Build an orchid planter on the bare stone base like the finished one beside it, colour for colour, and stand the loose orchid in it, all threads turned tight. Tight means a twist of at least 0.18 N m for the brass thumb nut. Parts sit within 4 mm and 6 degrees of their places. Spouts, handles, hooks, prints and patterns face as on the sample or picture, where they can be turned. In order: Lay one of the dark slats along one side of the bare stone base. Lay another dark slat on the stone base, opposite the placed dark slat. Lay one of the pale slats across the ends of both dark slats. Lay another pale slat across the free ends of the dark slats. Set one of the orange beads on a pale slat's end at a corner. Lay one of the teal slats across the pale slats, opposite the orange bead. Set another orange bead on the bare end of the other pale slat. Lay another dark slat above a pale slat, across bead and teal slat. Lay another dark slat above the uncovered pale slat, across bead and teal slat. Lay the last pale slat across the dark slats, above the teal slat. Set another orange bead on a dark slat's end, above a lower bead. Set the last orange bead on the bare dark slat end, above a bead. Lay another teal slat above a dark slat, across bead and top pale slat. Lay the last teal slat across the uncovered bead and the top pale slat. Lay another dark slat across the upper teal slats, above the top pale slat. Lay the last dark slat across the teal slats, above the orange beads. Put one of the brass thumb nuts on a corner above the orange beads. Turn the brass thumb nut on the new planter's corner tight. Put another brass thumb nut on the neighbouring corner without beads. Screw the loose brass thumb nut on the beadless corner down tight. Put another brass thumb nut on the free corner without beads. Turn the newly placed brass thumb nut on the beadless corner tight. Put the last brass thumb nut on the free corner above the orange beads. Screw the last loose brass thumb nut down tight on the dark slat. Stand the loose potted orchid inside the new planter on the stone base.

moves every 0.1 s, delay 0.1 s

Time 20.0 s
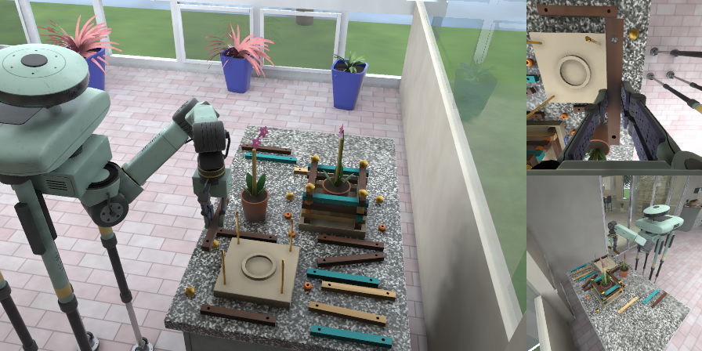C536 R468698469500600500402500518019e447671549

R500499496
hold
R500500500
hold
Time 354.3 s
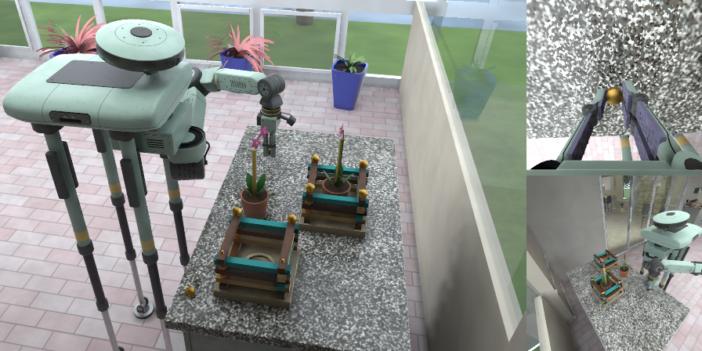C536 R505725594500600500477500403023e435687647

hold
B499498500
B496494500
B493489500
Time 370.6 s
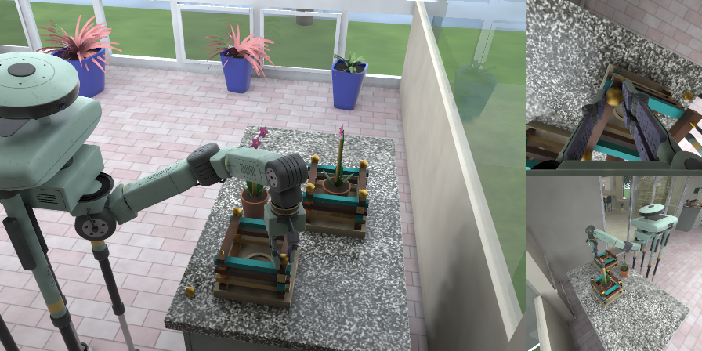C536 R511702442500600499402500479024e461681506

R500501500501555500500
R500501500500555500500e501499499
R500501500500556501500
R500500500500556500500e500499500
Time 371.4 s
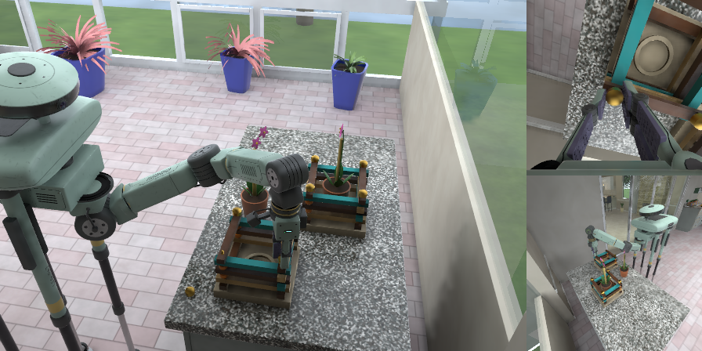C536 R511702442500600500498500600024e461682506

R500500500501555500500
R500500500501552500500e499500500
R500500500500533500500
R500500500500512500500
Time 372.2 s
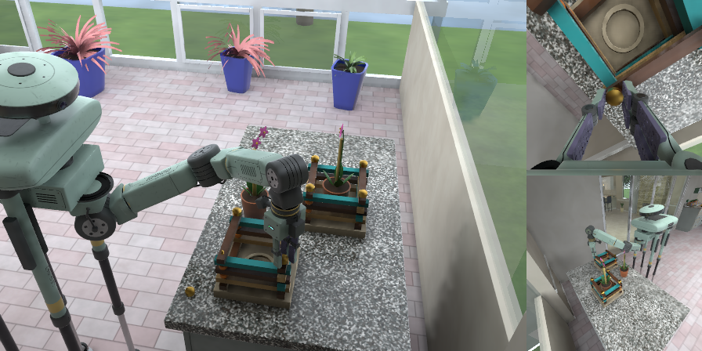C536 R511703441500600500572500570024e461682506

R500500500500470500500
R500500500500454500500
R500500500500445500500
R500500500500444500500
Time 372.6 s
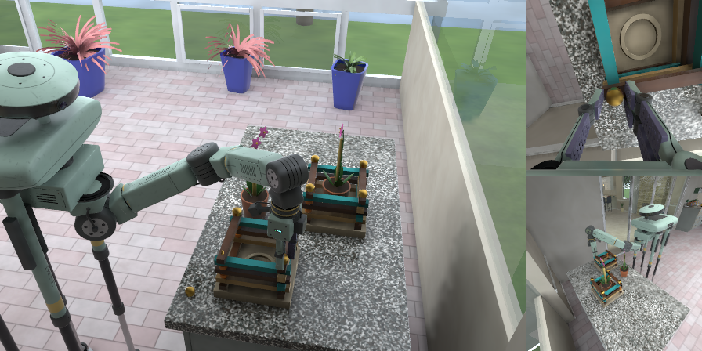C536 R511703441500600500537500593031e461680506

R500500501500444500500
R500500501500444500500
R501500500500444500500
R500500499500444500500
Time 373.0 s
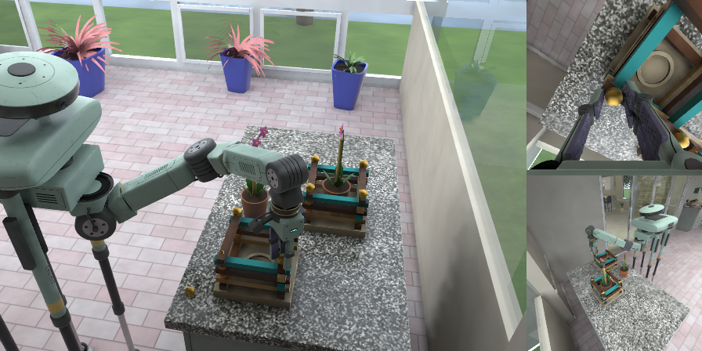C536 R511703442500600500447500585031e459678507

R500500500500445500500
R500500500500445500500
R500500500500444500500e493489501
R500500500500443500500
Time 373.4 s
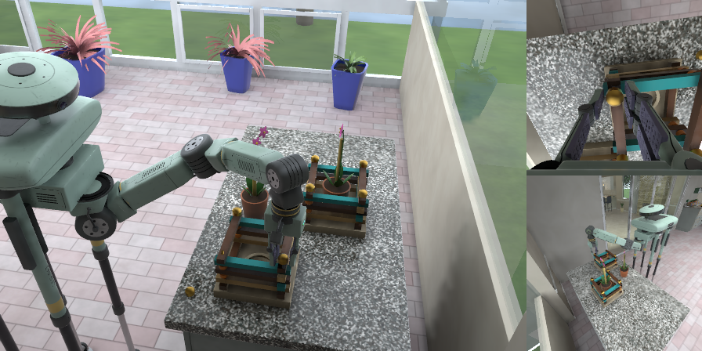C536 R511703441500600500402500520031e458675507

R500500501500444500500
R500500501500445500500e499500502
R500500500500445499500
R500500500500444500500e500501501
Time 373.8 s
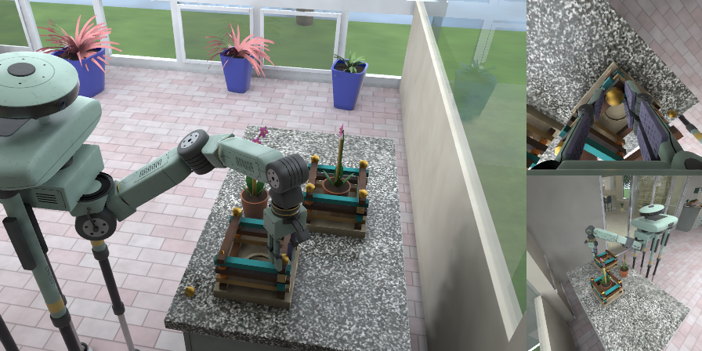C536 R511703442500600500414500449031e456672507

R499499500500445500500e501502500
R500500500500444500500
R500500500500444500500e501501500
R500500500500444500500
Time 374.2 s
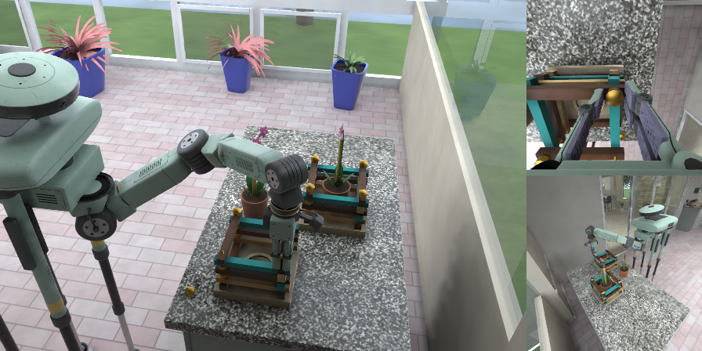C536 R511703442500600500491500400031e456671507

R500501500500445500500e499498500
R500500500500444500500e501501500
R500499500500445500500
R500500500500444500500e500500499
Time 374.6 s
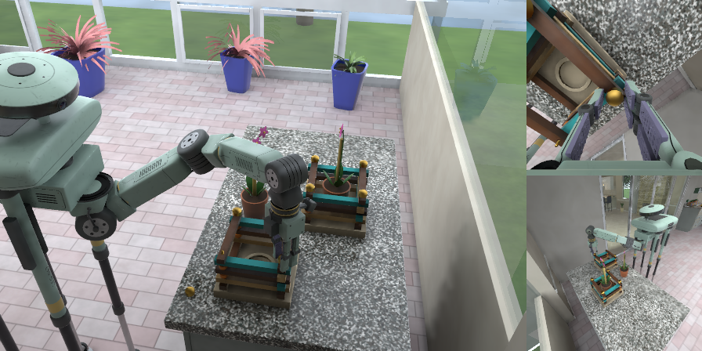C536 R510703442500600500558500419031e456672507

R500500500500443500500e502502499
R500500499500444500500
R500500500500445500500
R499500500500448500500
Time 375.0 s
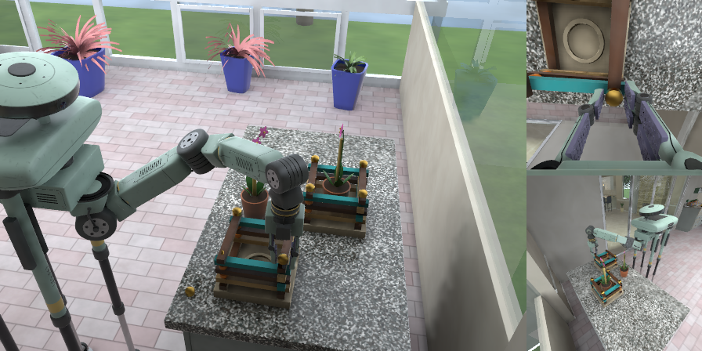C536 R511703442500600500600500499031e456671507

R500500500500467500500
R501500500500488500500
R500500500
hold
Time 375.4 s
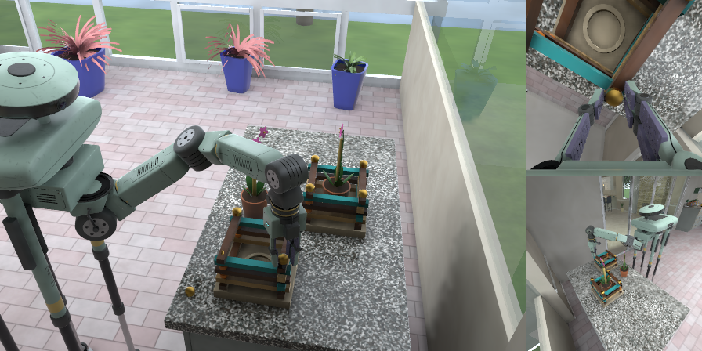C536 R511703442500600500593500537031e454668506

hold
hold
R500500500500505500491
R500500500500513500500
R500500500500530500500
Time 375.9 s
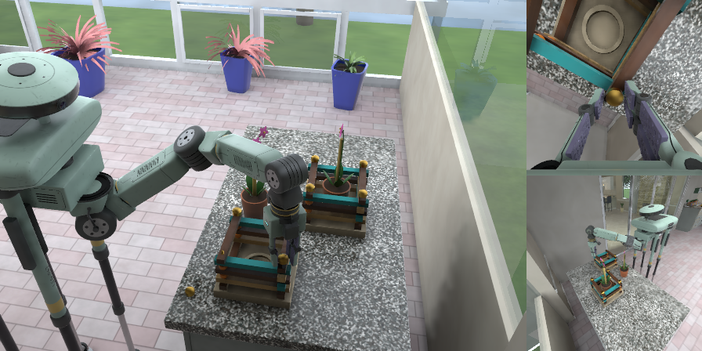C536 R510703442500600500594500535030e454669507

R500501500500546500500
R500501500500554500496
R500501500500556500500
R500500500500557500500
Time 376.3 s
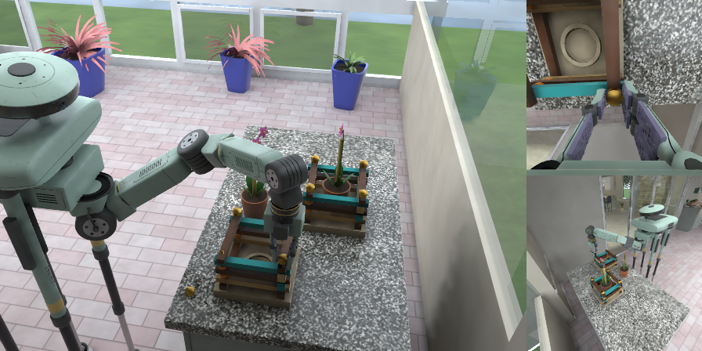C536 R510703442500600500597500476024e456671507

R500501500500557500500
R500501500500555500500
R500501500500557500500
R500500500500555500500
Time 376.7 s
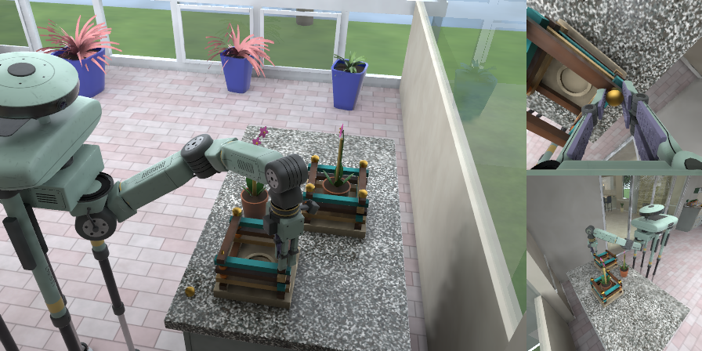C536 R511703442500600500538500407024e458675507

R500500500500555500500
R500500500500556500500
R500500500500557500500
R500500500500556500500
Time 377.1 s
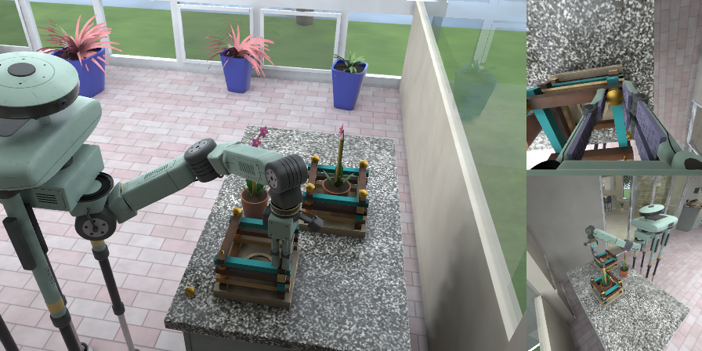C536 R511703442500600500467500406024e460678507

R500500500500556500500
R500500500500556500500
R500500500500556500500
R500500500500556501500
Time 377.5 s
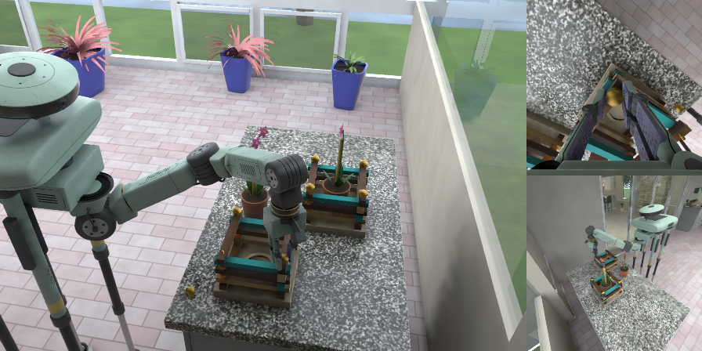C536 R511703442501600500405500470024e461681506

R500500500500556501500
R500500500500556500500e500500500
R500500500500556500500
R500500500500556500500e499498500
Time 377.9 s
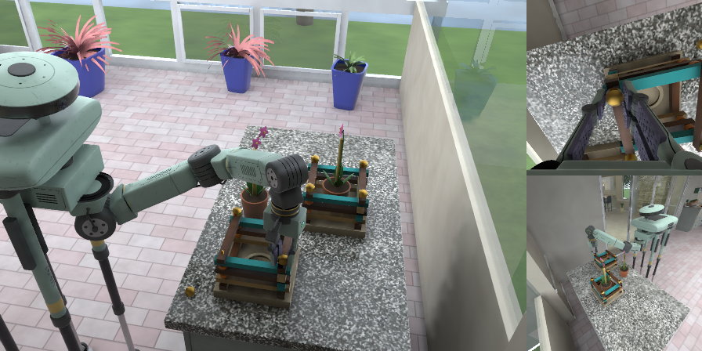C536 R511703442500600500409500541024e462682506

R500500500500556500500
R500500500500557500500e500499499
R500500500500557500500
R500500500500556500500e499498500
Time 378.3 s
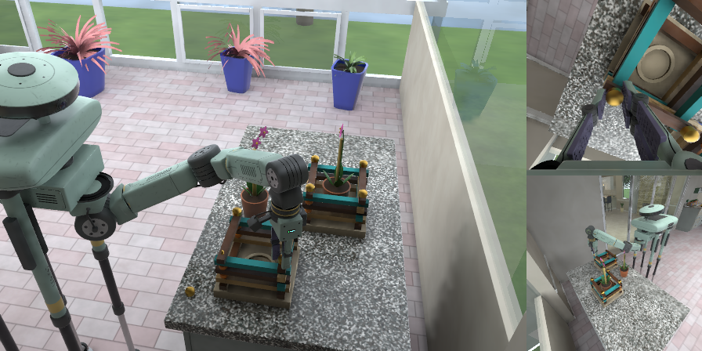C536 R511703441500600500479500598024e462682506

R500500500500556500500
R500500500500556500500e500499500
R500500500500552500500
R500500500500534500500
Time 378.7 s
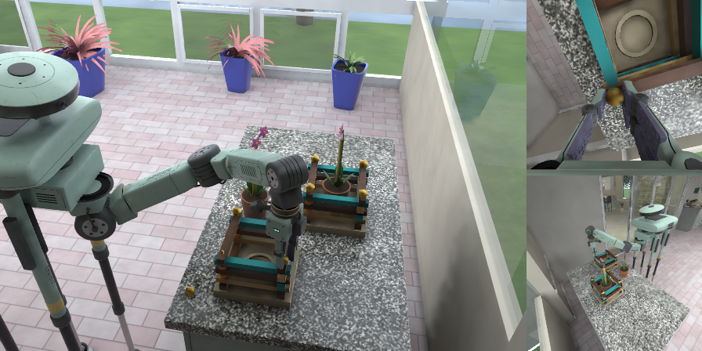C536 R510703442500600500557500582024e462682506

hold
hold
hold
R500500500500495500510
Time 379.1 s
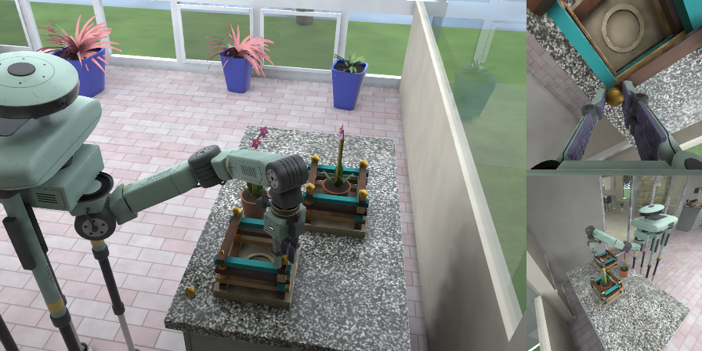C536 R510703442500600500572500569024e462682506

R500500500500488500507
R500500500500471500500
R500500500500454500500
R501500500501446500500
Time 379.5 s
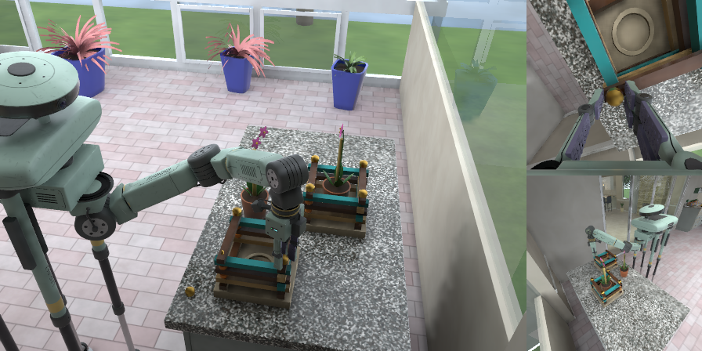C536 R510703441500600500548500588031e462682506

R501500500500445500500e495491501
R500500500500446500500
R500500501500444500500
R500500500500445500500
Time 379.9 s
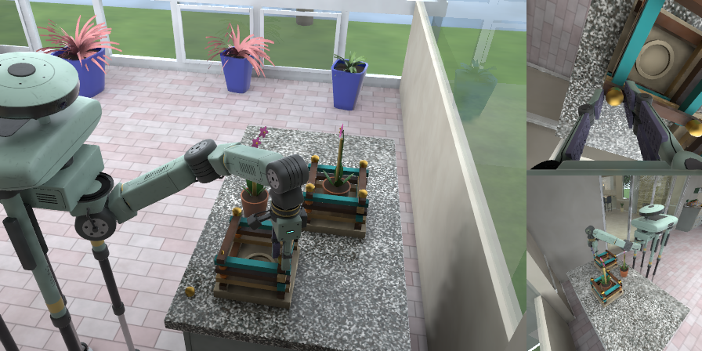C536 R511703442500600500469500595031e460678506

R500500500500444500500
R500500500500445500500
R500500500500445500500
R500500500500445500500
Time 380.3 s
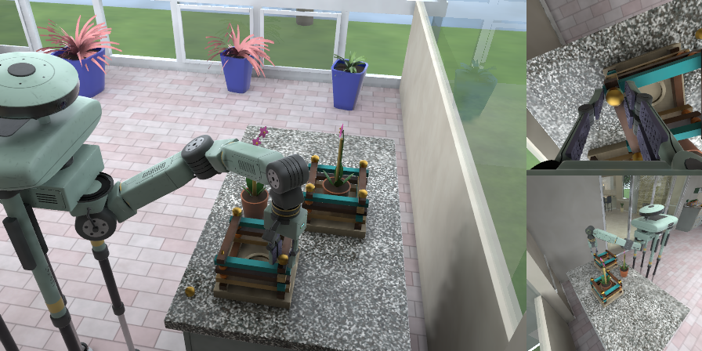C536 R511703442500600500409500541031e458675507

R500500501500445500500
R500500501500445500500
R500500500500445500500e498496501
R500500500500446500500
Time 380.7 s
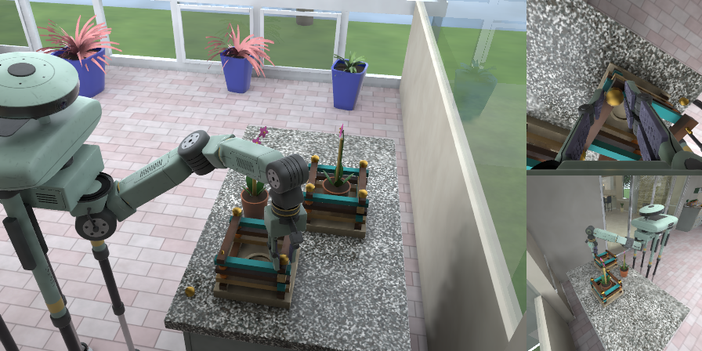C536 R511703442500600500408500461031e456672507

R500500500500445500500e498498501
R500500500500444500500e501502500
R499500500500444500500
R500500500501445500500e499500500
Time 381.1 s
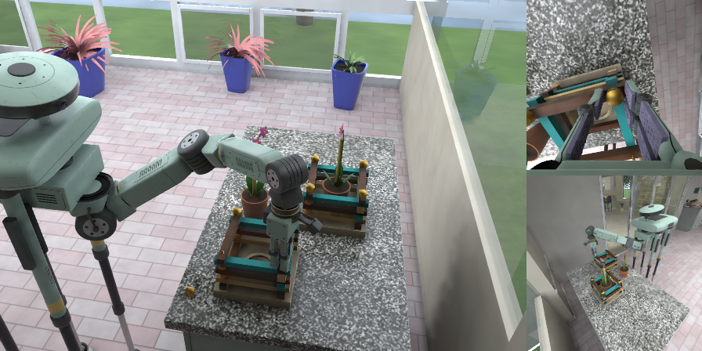C536 R511703442500600499465499406031e456672507

R500499500501444500500e500502500
R500500499500446500500
R500500500500445500500e501502500
R499500500500445500500
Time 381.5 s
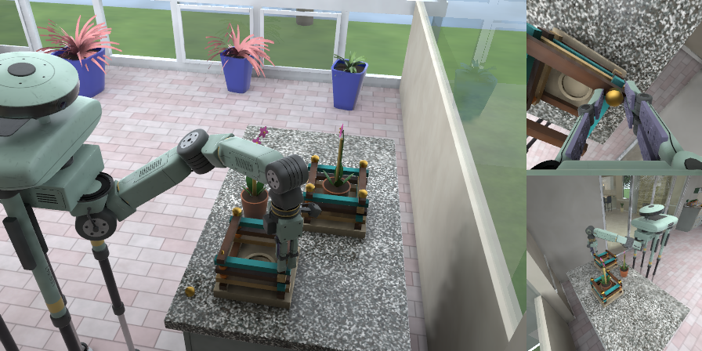C536 R511703442500600500545500411031e456671507

R500500500500445500500e499499500
R500500500500444500500e501501500
R500500500500445500500
R500500500500444500500
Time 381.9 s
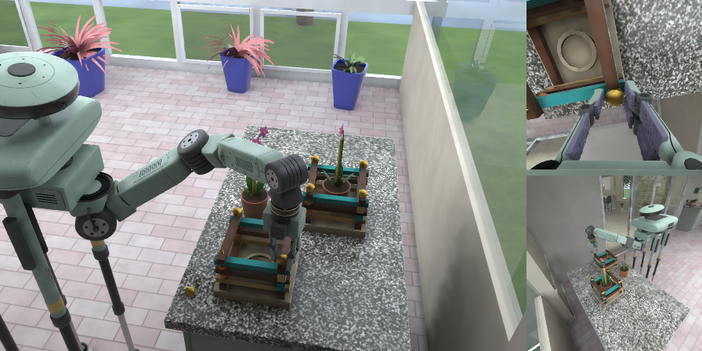C536 R510703442500600500592500461031e456672507

R500499500500448500500
R500500500500467500500
R501500500500488500500
hold
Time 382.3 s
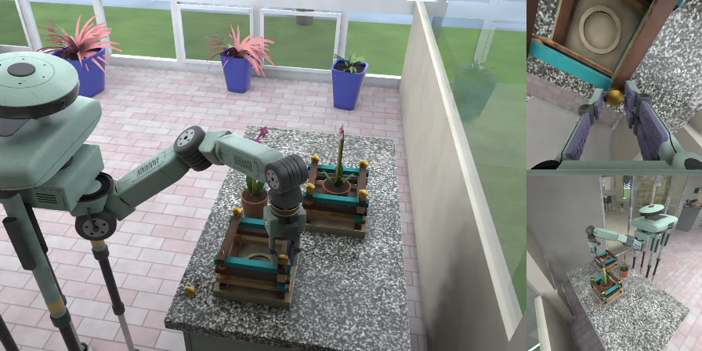C536 R511703442500600500595500531031e454669507

hold
R499500500500506500491
R499500500500513500500
R500501500500530500500
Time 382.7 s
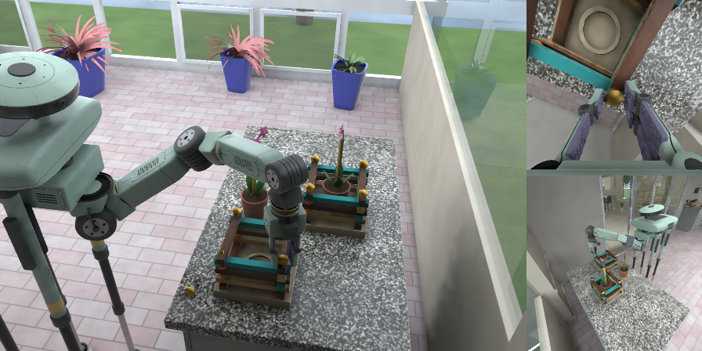C536 R510703442500600500597500526029e454669507

R501501500500546500500
R500501500500553500496
R500501500500556500500
R500501500500556500500
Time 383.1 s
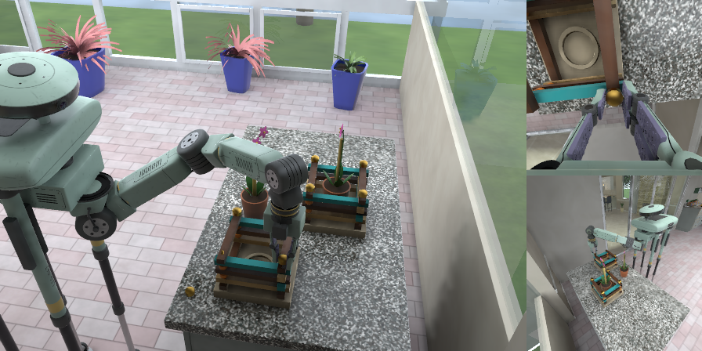C536 R511703442500600500592500460024e456671507

R500501500500555500500
R500501500500556500500
R500501500500555500500e506511500
R500501500500555500500
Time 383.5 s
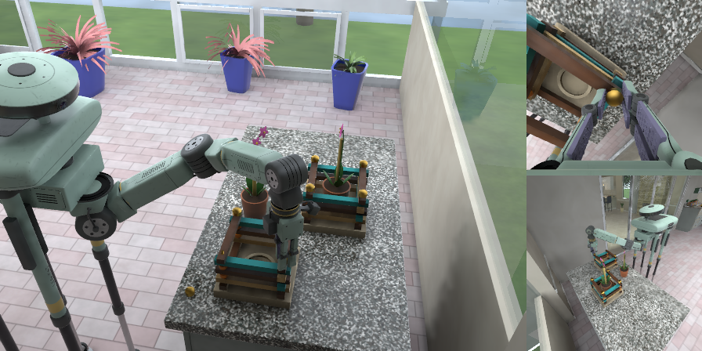C536 R511703442500600500533500406024e458675507

R500500500500556500500
R500500500500556500500
R500500500500555500500
R500501501500555500500
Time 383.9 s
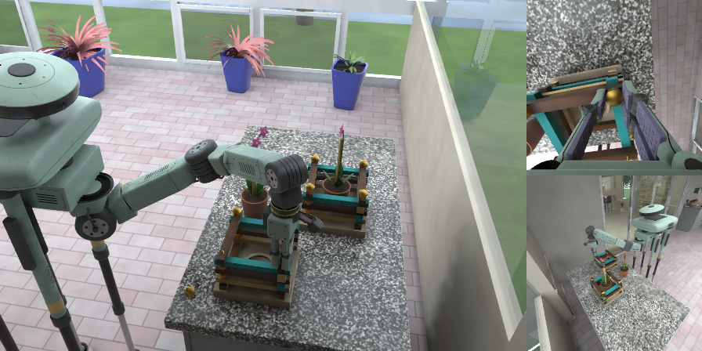C536 R511703442500600499454500411024e460679507

R500501501500556500500
R500500501501555500500
R500500500501555500500
R500500500500555500500
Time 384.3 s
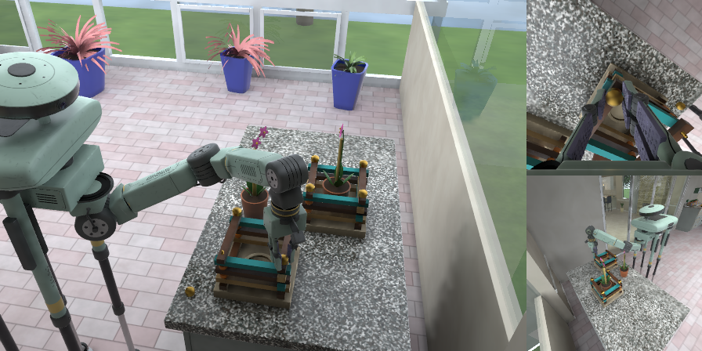C536 R511703442500600500407500464024e461681506

R500500501500556500500e500501501
R500500501500556500500
R500501501500555500500e500498500
R501500500500555500500
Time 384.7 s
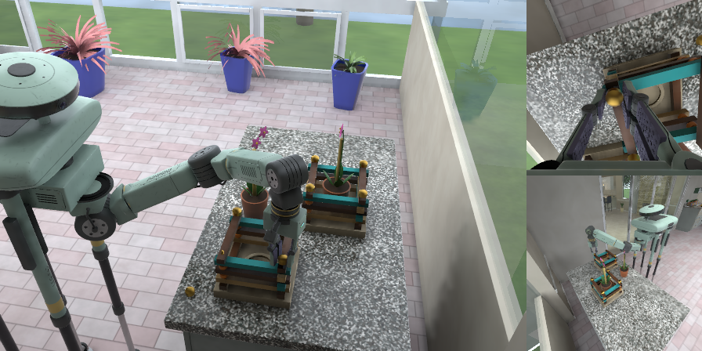C536 R511703441500600500416500554024e462682506

R501500500500554500500e499499500
R501500500500555500500
R501500500500555500500e499499500
R500500500500556500500
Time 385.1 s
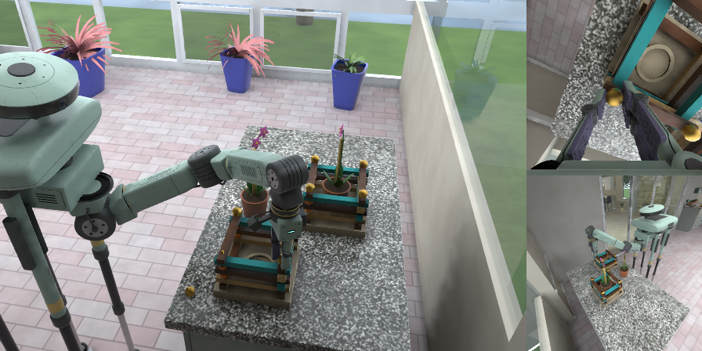C536 R510703442499600500481500598024e462682506

R500501500500555500500e500499500
R500500500500555500500
R500500500500552500500e499499501
R500500500499533500500
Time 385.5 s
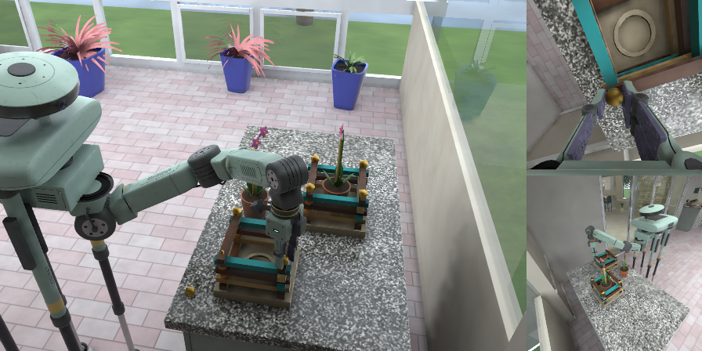C536 R510703442500600501559500581024e462682505

hold
hold
R500500500500500500500
R500500500500499500510
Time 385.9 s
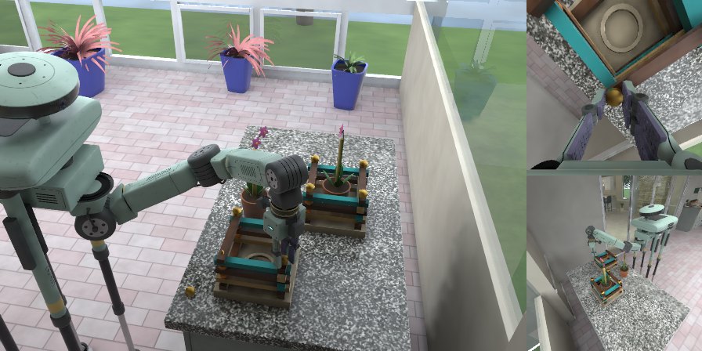C536 R510703442500600500573500568024e461682506

R500500500500495500507
R500500500500488500500
R500500500500471500500
R501500500500455500500
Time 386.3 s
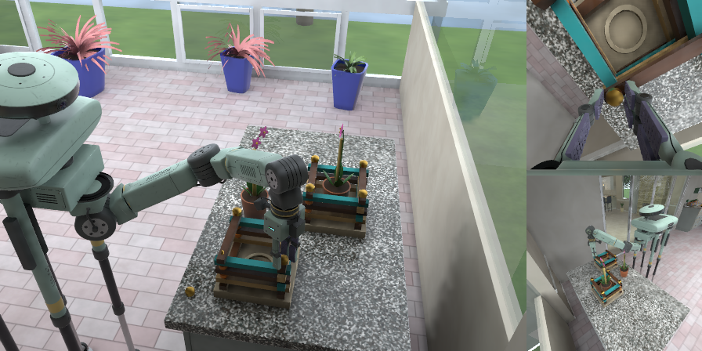C536 R510703442500600500563500577031e461682506

R501500500500448500500
R500500500500446500500
R500500500500446500500
R500500500500447500500
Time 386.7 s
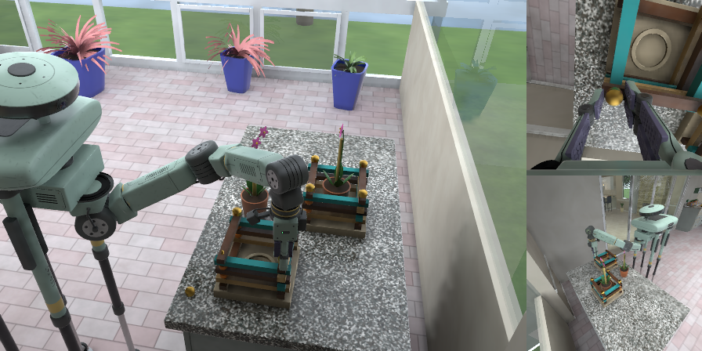C536 R511703442500600500501500600031e460679506

R500500500500446500500
R500500500500446500500
R500500500500447500500
R500500500500446500500
